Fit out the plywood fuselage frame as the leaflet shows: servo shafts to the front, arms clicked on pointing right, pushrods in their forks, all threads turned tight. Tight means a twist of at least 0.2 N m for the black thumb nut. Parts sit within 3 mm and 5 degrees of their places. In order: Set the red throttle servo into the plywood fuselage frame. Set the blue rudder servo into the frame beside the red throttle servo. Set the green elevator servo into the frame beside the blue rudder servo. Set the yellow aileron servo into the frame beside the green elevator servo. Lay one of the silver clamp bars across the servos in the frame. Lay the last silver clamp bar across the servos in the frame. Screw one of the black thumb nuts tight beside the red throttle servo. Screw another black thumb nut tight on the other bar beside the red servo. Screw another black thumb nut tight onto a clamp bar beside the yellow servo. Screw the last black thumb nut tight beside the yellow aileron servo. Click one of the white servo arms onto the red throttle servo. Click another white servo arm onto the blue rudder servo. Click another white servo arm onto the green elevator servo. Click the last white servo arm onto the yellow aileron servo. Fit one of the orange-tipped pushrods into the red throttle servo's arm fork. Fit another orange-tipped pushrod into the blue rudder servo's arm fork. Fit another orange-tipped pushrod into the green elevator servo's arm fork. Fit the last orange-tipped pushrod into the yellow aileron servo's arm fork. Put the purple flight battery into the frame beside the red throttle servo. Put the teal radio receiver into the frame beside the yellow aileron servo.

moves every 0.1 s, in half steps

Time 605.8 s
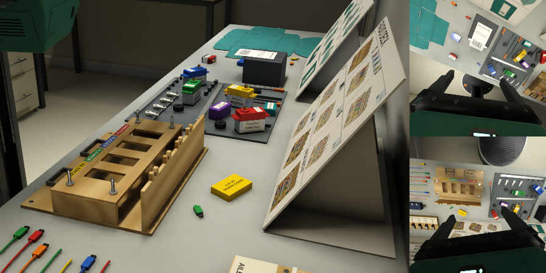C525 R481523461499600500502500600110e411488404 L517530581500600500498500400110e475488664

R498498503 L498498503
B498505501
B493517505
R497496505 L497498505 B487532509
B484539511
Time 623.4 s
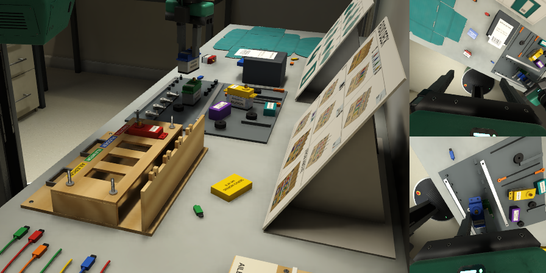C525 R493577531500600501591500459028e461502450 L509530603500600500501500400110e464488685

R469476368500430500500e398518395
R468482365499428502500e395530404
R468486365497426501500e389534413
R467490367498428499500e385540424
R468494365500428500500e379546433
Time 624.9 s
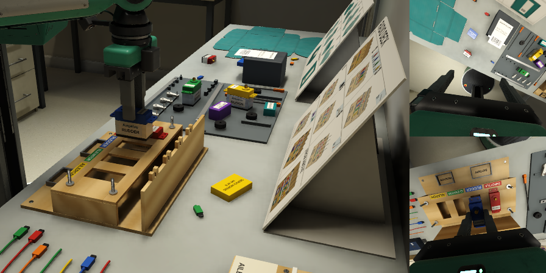C525 R473581439500600501528500596028e385531412 L509530603500600500502500400110e465488685

R497530493
R497518501
R499504502500500500500
hold
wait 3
R498496503
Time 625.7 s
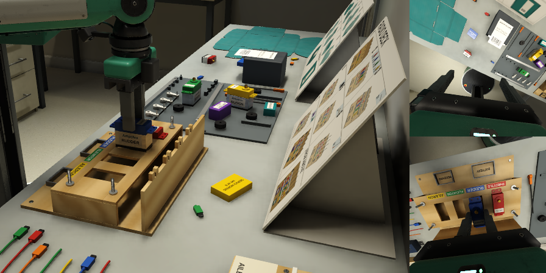C525 R473585438499600500528500596028e384531412 L509530603500600500502500400110e465488685

R499494506
hold
hold
hold
R496498502
R496500502
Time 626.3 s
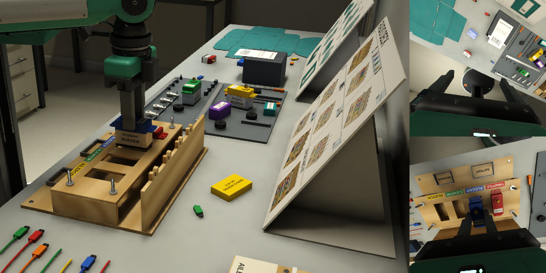C525 R473584439499600500528500596028e384531412 L509530603500600500502500400110e465488685

R496500502
hold
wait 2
R498498503497500501500
R498502503
R498504503
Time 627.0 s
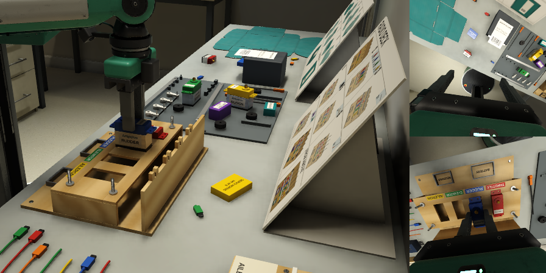C525 R473585439499600499528501596028e385531412 L509530603500600500502500400110e465488685

R499504502
R499502502
R499500502
hold
hold
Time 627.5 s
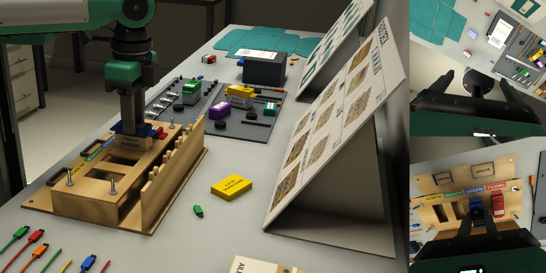C525 R473586439499600499528501596028e385531412 L509530603500600500502500400110e465488685

R497510501
R497522501
R497528501
R498524503
R498518503
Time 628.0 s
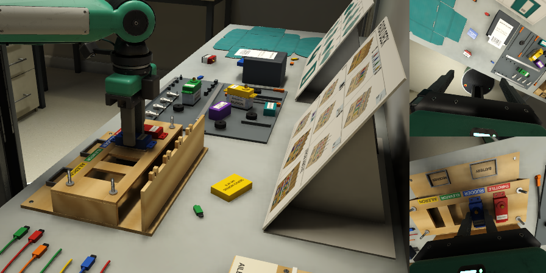C525 R472593439499600499528501596028e385531412 L509530603500600500502500400110e465488685

R499510502
R499504502
R497502501
hold
R497500501500500500510
hold
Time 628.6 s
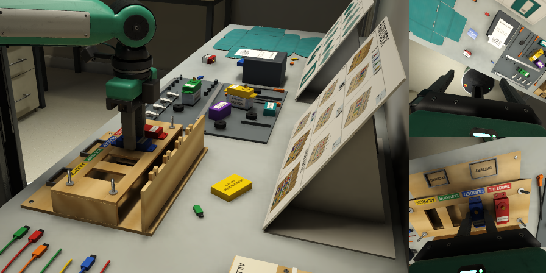C525 R473594439499600500528501596032e385531412 L509530603500600500502500400110e465488685

hold
hold
hold
hold
R499484502
R500470504500502500500
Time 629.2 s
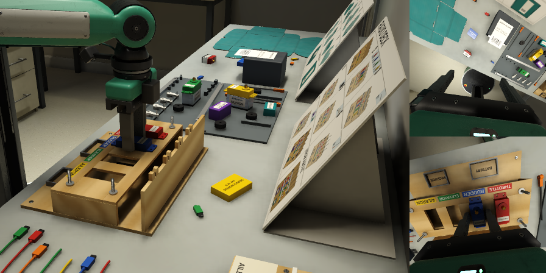C525 R473593439499600499528501596038e385531412 L509530603500600500502500400110e465488685

R501458514500506500500
R504452531500514500500
R514456561500530500500
R522462586500546500506
R528472607500556500500
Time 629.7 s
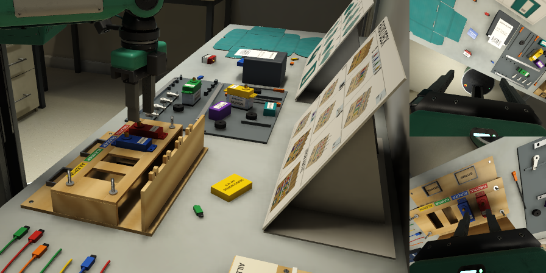C525 R476583451499600499547501588040e392528412 L509530603500600500502500400110e465488685

R531478618500562500500e594456511 Le502500497
R532484623501566498500e605446520
R535486623501568498500e611444529
R534494624501568498500
R534498624501568498500
